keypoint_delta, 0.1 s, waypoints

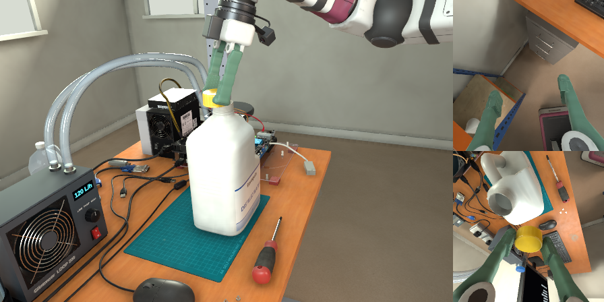R -25 160 593, -29 95 -11, 36 0 -93, 46. L 150 231 -184, -41 90 -16, -46 -5 89, 100. Camera 470, -2 42 91, 100 5 0

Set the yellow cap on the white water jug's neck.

R501494561501501465517501501 L500500500500500500501500500
